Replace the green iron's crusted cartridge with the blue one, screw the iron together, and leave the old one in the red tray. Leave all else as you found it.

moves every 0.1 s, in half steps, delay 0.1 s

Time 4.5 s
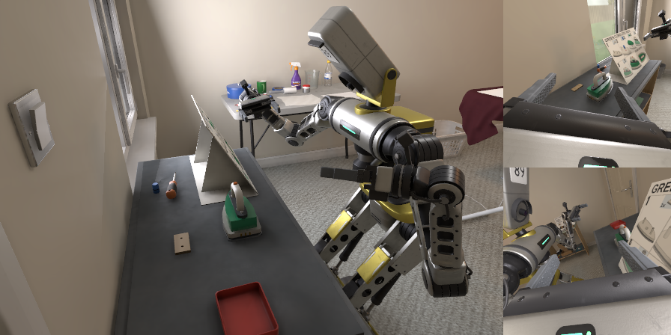C526 R506584533523507403404517478110e545629600 L538581411413507549547542578110e605646395

hold
R500496500 L500496500
R500486500e500484500 L500484500e500484500
R500470500e502470500 L500470500e500470502
R500458500e500460500 L500458500e500460500
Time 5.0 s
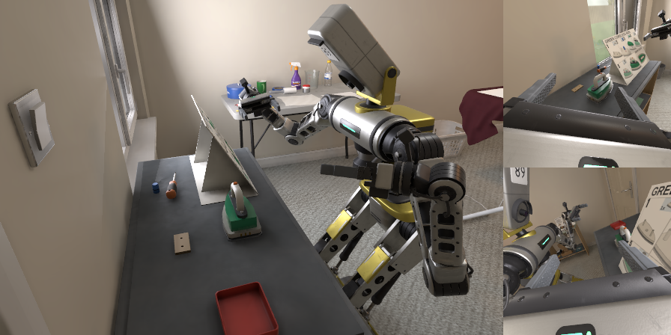C526 R506581533523507403404517478110e545626600 L538578410413507549547542578110e605642395

R500450500e496454501 L500450500e500452490
R500450500e496454501 L500450500e500452490
R500456500e500458500 L500458500e498458498
R500460500e500460500 L500462500e500462502
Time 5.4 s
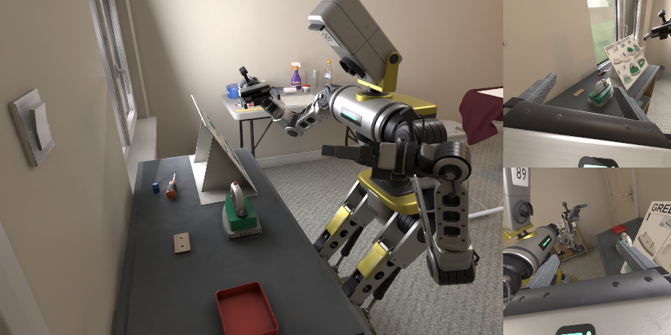C526 R506570533523507403404517478110e544616600 L538567410413507549547542578110e605632393

R500462500e502462500 L500462500e500462502
R500460500e500460500 L500460500e500460500
R500460500e500460500 L500458500e500460500
R500460500e500460500 L500460500e500460500
